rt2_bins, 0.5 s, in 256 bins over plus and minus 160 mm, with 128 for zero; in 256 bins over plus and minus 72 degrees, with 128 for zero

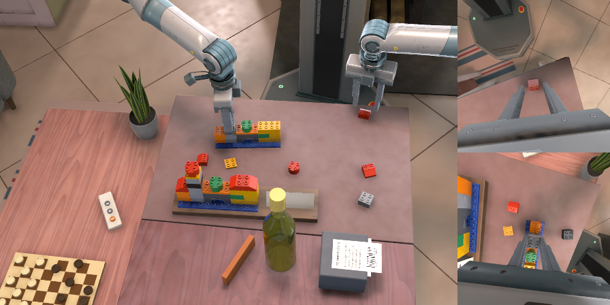R 604 -129 80, 0 0 -100, -95 -30 0, 31. L 405 224 50, -1 0 -100, 2 100 0, 50. Base. Camera 1542 347 1323, -54 -28 -80, -35 93 -10

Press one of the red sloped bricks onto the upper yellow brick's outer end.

0 128 130 119 128 128 128 255 128 128 113 128 127 129 156 128 128 128
